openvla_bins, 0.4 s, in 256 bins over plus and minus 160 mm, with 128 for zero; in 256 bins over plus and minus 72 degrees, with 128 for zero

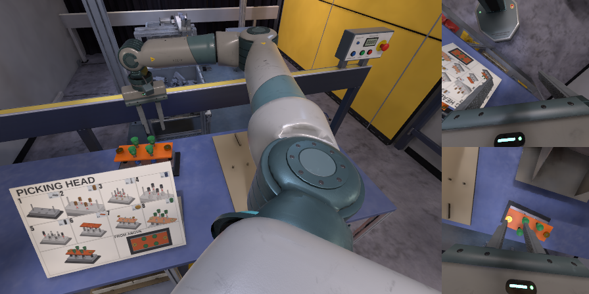R -242 -72 751, 0 71 70, -93 25 -26, 44. L -465 264 241, 0 71 70, -46 62 -63, 128. Base. Head -62 45. Camera 725, 0 -71 -70

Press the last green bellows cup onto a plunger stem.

done
